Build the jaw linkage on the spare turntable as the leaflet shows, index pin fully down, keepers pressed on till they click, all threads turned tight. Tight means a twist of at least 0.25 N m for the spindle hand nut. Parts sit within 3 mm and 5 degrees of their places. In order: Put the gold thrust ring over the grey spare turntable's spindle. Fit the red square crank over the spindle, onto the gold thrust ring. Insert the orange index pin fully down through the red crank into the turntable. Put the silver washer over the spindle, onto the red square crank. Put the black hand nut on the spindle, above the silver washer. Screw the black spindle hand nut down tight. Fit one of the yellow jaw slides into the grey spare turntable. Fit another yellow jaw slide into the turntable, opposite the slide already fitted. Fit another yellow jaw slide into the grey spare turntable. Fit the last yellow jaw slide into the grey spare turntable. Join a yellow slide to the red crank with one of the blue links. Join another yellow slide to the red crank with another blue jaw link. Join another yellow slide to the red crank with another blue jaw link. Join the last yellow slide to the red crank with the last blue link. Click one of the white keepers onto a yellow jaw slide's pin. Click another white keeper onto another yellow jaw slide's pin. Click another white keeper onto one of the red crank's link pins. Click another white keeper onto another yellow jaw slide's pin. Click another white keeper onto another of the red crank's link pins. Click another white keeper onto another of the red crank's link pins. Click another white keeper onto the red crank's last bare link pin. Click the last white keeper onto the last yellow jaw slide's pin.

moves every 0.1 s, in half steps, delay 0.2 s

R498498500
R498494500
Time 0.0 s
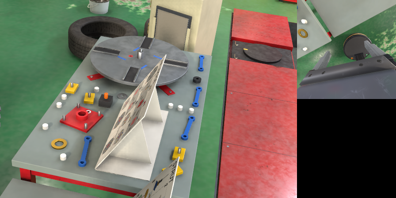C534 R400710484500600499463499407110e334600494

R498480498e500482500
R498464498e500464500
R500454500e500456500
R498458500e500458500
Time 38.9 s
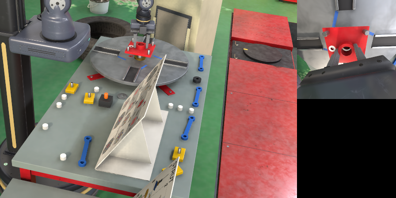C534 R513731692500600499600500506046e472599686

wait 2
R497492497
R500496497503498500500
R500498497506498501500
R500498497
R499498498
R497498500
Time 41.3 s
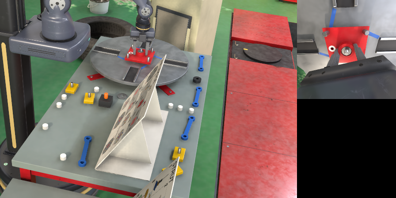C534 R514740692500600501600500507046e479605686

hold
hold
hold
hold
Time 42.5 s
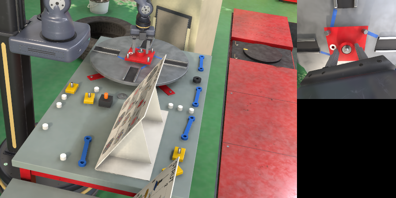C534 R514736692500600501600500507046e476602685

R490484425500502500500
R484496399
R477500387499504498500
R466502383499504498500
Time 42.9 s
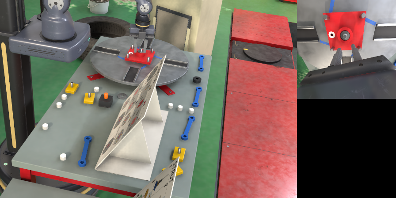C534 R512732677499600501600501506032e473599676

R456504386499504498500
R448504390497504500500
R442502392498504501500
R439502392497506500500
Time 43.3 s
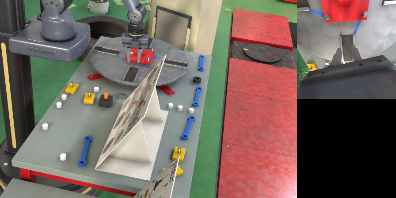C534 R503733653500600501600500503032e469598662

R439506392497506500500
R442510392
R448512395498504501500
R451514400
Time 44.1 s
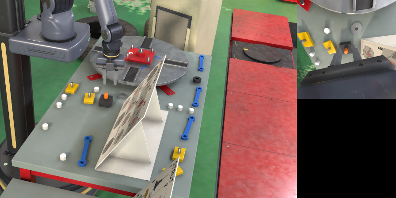C534 R482737612501600501600499498032e459601635

R493504479
hold
R499500498
hold
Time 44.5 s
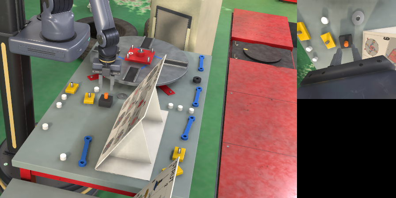C534 R480738606500600500600500498032e458603632

hold
hold
hold
R500500503
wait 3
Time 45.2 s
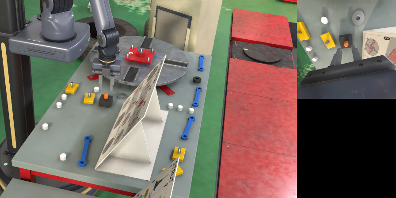C534 R480738607500600500600500498032e458603632

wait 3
R500512503500502500500
R499528506
R499538506
R500540503
R498532501
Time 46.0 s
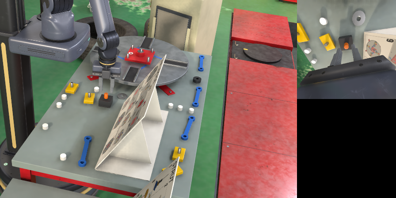C534 R480745608500600500600500497032e461606629

R498518501
R498508501
hold
hold
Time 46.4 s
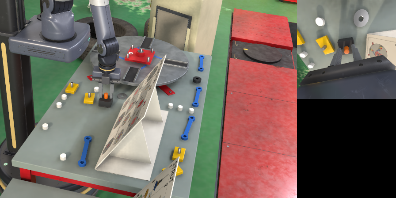C534 R480749608500600500600500497032e463610626

R499498498500500500468
hold
R498500501
hold
hold
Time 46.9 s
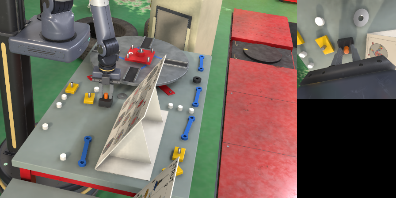C534 R480749607500600500600500497019e463610626

hold
R500498500
R500488500
R500478500
R498468501
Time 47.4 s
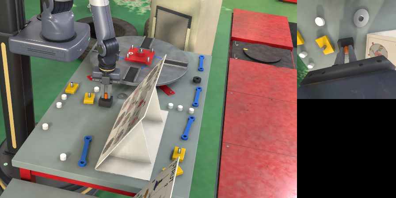C534 R480748607500600500600500497015e463609627

R498462501
R500460500
R500464500
R500472500
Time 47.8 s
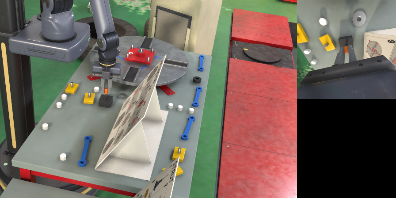C534 R480740608500600500600500497015e459604631

R500482500
R498490501
hold
hold
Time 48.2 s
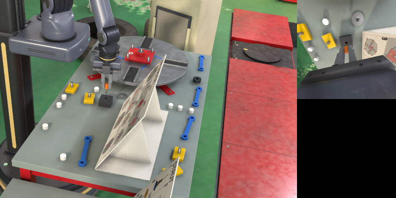C534 R480736608500600500600500497015e457601634

hold
R502490506
R505478519500504500500
R511472548500516500500
R518472578500530500500
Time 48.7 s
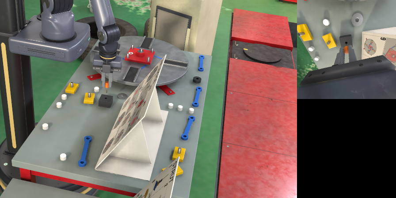C534 R481734609500600500600500496015e456600636

R524476602500544500500
R528484612501554502500
R530490618501566502500
R529492616502572499500
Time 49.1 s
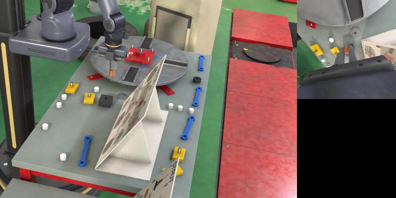C534 R486729629499600499594500466015e457594650

R527494615502572499500
R526496616503574500500
R529498616503574500500
R529496616503572500500
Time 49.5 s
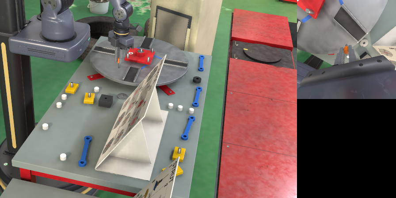C534 R492728654499600499563500422015e460592664

R528494619501568502500
R529492616501562502500
R525496606503552500500
R523500590503538500500
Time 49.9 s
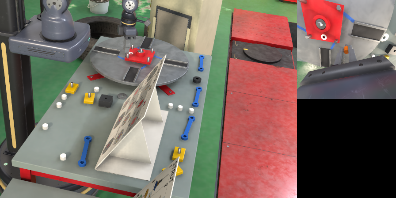C534 R498727679498600499518499402015e463593678

R515510565503524500500
R510520541502512499500
R505522519
R501516504
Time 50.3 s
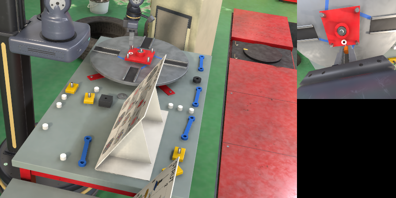C534 R502730694498600500498500400015e466595686

R499508498
hold
R499500498
hold
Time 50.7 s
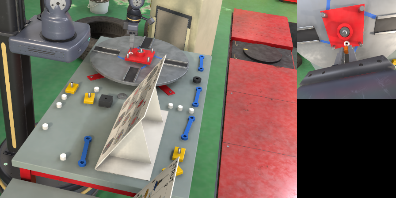C534 R502731695499600500498500400015e468597687

hold
hold
hold
R499498496
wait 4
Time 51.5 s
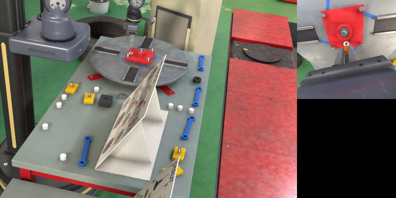C534 R502731694498600500498500400015e468597686

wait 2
R497502500
R498504501
R500506500
R499506498
R499506498
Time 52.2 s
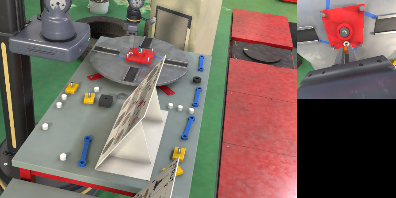C534 R502732695499600500498500400015e469597687

R499506498
R499506498
R499506498
R499506498
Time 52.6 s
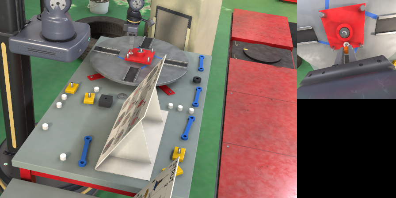C534 R502734694498600500498500400015e470598687

R499508498
R499510498
R499512498
R499510498
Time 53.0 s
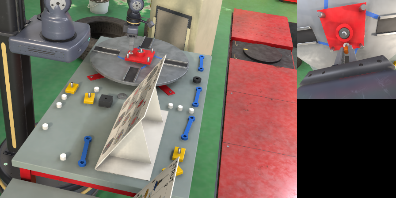C534 R502736694498600500498500400015e472599687

R499510498
R497510500
R497510500
R499510498498500501500
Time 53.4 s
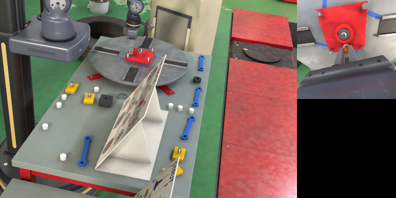C534 R502738694499600500498500400015e474601688

R499510498
R499508498
R497504500
R499500498500500500510
